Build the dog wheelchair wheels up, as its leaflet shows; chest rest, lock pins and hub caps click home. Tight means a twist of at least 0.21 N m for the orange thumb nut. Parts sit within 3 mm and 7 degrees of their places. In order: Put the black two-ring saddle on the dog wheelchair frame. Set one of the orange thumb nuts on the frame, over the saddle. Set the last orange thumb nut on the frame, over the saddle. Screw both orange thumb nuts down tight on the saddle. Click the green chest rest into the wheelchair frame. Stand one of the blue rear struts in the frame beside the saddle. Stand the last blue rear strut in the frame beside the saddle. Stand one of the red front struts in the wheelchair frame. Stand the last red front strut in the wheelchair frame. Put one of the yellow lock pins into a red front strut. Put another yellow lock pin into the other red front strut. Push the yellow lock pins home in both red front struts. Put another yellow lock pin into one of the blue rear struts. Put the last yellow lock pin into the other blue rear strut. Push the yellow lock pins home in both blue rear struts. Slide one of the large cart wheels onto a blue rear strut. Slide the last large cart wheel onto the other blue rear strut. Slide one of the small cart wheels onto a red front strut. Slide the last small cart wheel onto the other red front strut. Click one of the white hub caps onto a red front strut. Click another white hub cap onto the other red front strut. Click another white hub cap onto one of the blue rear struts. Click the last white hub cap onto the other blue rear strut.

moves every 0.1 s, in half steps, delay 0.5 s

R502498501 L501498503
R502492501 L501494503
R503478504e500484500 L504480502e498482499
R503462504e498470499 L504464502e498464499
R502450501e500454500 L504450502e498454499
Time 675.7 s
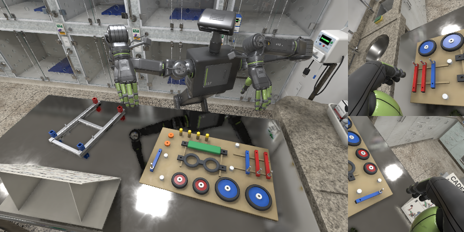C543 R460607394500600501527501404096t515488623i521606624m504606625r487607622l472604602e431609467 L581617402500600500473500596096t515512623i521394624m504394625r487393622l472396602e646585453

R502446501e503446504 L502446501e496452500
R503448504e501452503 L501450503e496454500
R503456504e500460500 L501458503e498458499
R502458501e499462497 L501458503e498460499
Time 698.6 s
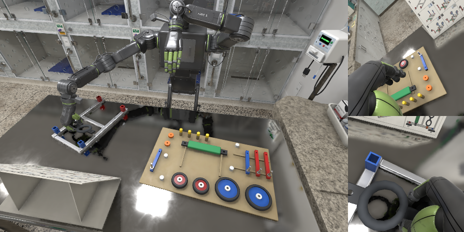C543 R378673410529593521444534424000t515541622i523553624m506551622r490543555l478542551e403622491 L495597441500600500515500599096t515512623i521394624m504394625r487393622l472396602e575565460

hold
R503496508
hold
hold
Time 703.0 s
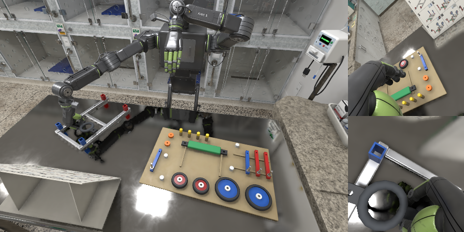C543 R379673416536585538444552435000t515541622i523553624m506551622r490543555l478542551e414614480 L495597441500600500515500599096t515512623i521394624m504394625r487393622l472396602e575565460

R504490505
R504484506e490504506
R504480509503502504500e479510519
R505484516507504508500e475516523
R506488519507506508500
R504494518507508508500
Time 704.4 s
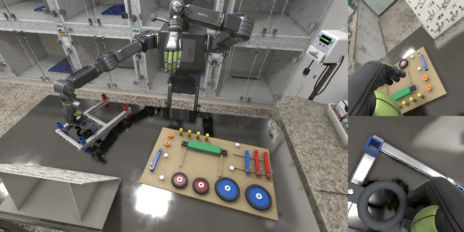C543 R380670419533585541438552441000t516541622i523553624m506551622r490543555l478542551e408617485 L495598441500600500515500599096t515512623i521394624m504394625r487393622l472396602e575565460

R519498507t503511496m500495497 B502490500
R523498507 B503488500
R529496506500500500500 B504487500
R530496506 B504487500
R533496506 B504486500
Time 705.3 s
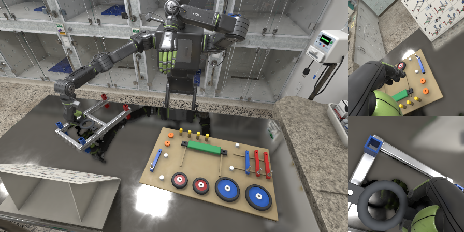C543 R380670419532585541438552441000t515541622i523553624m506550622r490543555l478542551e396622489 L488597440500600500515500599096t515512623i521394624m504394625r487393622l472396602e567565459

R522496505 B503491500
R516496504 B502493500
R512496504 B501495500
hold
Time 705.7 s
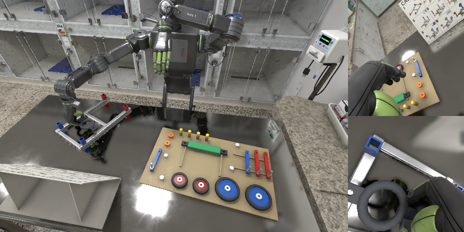C543 R380670419532585541438552441000t515541622i523553624m506550622r490543555l478542551e389624490 L482597439500600500515500599096t515512623i521394624m504394625r487393622l472396602e561565459

R503496504
hold
hold
Rt504511496m499496499
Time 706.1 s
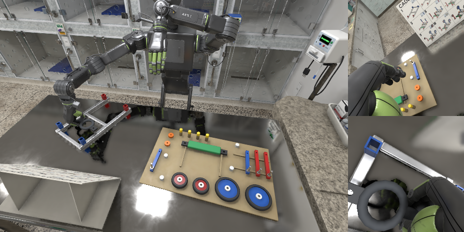C543 R380670419532585541438552441000t515541622i523553624m506550622r490543555l478542551e385625490 L478598438500600500515500599096t515512623i521394624m504394625r487393622l472396602e558565458

hold
hold
hold
hold
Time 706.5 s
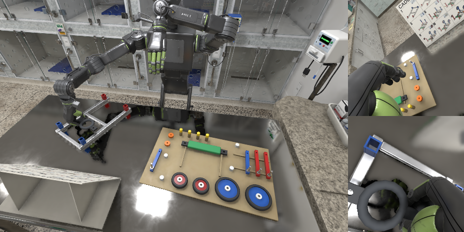C543 R380670420532585541438552441000t515541622i523553624m506550622r490543555l478542551e385625490 L478597439500600500515500599096t515512623i521394624m504394625r487393622l472396602e558565458

hold
R504500502
R502504501498500499500
R502506501498498499500
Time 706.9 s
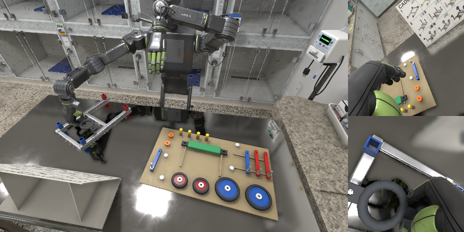C543 R380670419532585541438552441000t515541622i523553624m506551622r490543555l478542551e385625490 L478597439500600500515500599096t515512623i521394624m504394625r487393622l472396602e558565458

R502506501498498499500
R504508502
R504508502
R504508502497500501500
R504508502
R501506503
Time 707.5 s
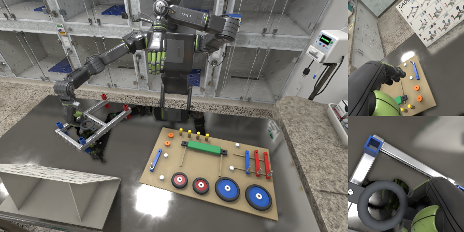C543 R380672419533585541439552440000t515541622i523553624m506551622r490543555l478542551e385625491 L478597439500600500515500599096t515512623i521394624m504394625r487393622l472396602e558565458

R501506503
R504508502
R504510502
R501508503
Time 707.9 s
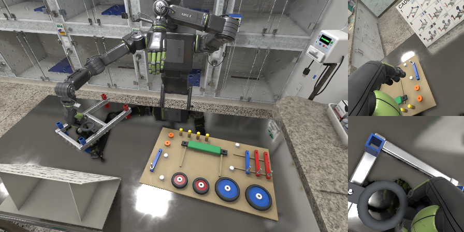C543 R380675419533586540439551440000t515541622i523553624m506551622r490543555l478542551e385627491 L478597439500600500515500599096t515512623i521394624m504394625r487393622l472396602e558565458

R501506503
R503504504
R503504504i498491497
R502498501
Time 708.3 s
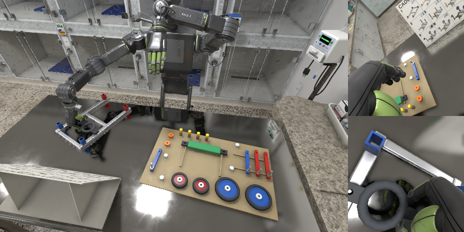C543 R380677419533586540439551440000t515541622i523553624m506551622r490543555l478542551e385628491 L478597439500600500515500599096t515512623i521394624m504394625r487393622l472396602e558565458

hold
R503498504
R503498504
hold
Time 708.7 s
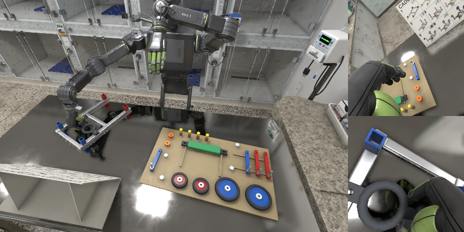C543 R380678419532586539439551439000t516541622i523552623m506550622r490543555l478542551e385628492 L478597439500600500515500599096t515512623i521394624m504394625r487393622l472396602e558565458

hold
Rt503511496i498492497
Rt502505499i499496499m500498499
Rt500499500i500500501m500501500r500500499
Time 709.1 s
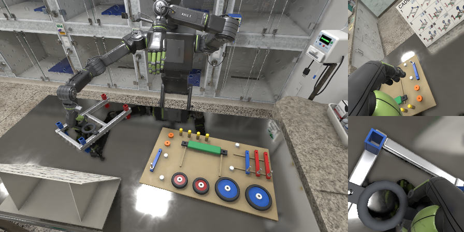C543 R380678419533586539439551439000t516541622i523553624m506550622r490543555l478542551e385628492 L478597439500600500515500599096t515512623i521394624m504394625r487393622l472396602e558565458

Rt500498500i500502500m500502500r500500499
Rt500496500i500504500m500504500r500500501
Rt501488500i501514500m500516501r500499504l500499502
Rt501471501i502530501m500527502r500498508l500499503
Rt500475501i501533501m500538502l501498505
Ri500537499m499538501r499499507l500499503
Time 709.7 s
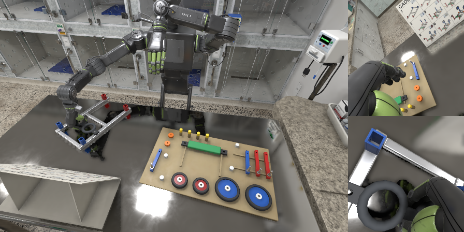C543 R380678419533586540439551440000t515538623i523553624m506551622r491542554l478542551e385628492 L478597439500600500515500599096t515512623i521394624m504394625r487393622l472396602e558565458

R497512501503500499500i499534498m499533499l500500503
Ri500531498m500528500r500500502l500500502
Ri500527498m500523501r500500501
Ri501526498m501520501
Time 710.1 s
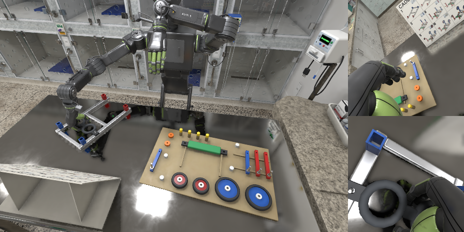C543 R380676419532586539439550439041t516514624i523569623m506570623r491540561l478541555e385628491 L478597439500600500515500599096t515512623i521394624m504394625r487393622l472396602e558565458

Ri502526498m501518502l501500501
Ri502526498
Ri503526498m502516503
R495528502l500499501
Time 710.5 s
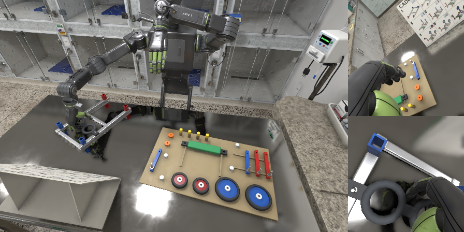C543 R381674419532587538439550438062t515509624i522583623m505588622r490540565l478540558e385627491 L479597439500600500515500599096t515512623i521394624m504394625r487393622l472396602e557565458

R496528500i503525497m501514503
R496528500m501513502
R496526500i503524496m501513502
R496526500m501513502
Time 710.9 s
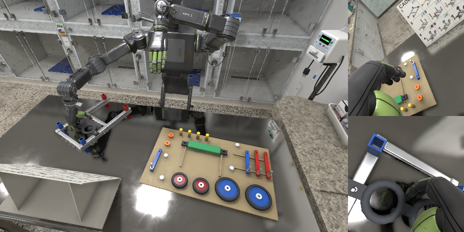C543 R381674419532587538439549438063t515509624i522584625m506589623r490540566l479540558e385627491 L479597440500600500515500599096t515512623i521394624m504394625r487393622l472396602e557565458

R496524500
R496522500m501513501
R496520498m501513501
Ri502522497m500512501
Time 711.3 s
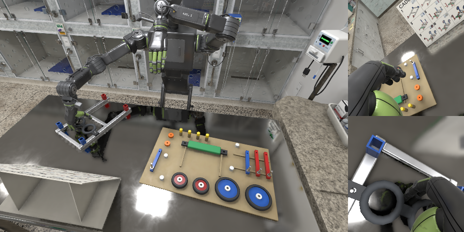C543 R380674419532587538439549438063t515509624i524585625m506587626r490540566l479539559e385627491 L479597439500600500515500599096t515512623i521394624m504394625r487393622l472396602e557565458

R497518501
R497516501i502521497m500511500
R496516500i502520497m500510500
R496516498i502518497m500508500
